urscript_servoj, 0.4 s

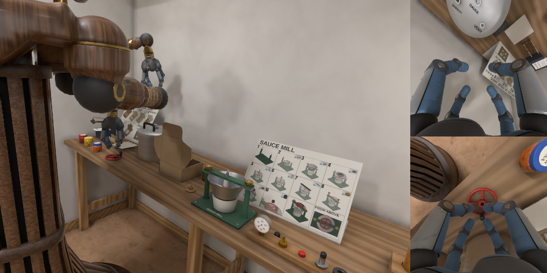R joints -40 84 -94 67 86 -84 89, 313 480 865, 0 -2 -100, 95 31 -1, 38, tips 0 -29 179, 29 0 179, 0 29 179, -29 0 179. L joints 83 101 -66 110 92 -98 40, 607 547 1229, 29 17 -94, -93 -18 -32, 69, tips 0 45 179, 45 0 179, 0 -44 179, -44 0 178. Torso joints 274. Base. Camera -71 -902 1304, 60 76 -25, 80 -60 8
servoj([-0.6958, 1.4574, -1.6402, 1.1717, 1.4953, -1.4736, 1.5560]) # right
rq_move(206) # right
set_thumb([0.000, -0.029, 0.179]) # right
set_index([0.029, 0.000, 0.179]) # right
set_middle([0.000, 0.029, 0.179]) # right
set_ring([-0.029, 0.000, 0.179]) # right
servoj([1.4445, 1.7672, -1.1466, 1.9155, 1.6005, -1.7186, 0.6999]) # left
rq_move(164) # left
set_thumb([0.000, 0.045, 0.179]) # left
set_index([0.045, 0.000, 0.179]) # left
set_middle([0.000, -0.044, 0.179]) # left
set_ring([-0.044, 0.000, 0.178]) # left
set_torso([0.274])
set_base([0.000, 0.000, 0.0000])

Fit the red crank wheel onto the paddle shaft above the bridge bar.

servoj([-0.7119, 1.4469, -1.6386, 1.1376, 1.4830, -1.4593, 1.5394]) # right
rq_move(205) # right
rq_move(165) # left
set_thumb([0.000, 0.044, 0.179]) # left
set_index([0.045, 0.000, 0.178]) # left
set_middle([0.000, -0.045, 0.178]) # left
set_ring([-0.044, 0.000, 0.179]) # left
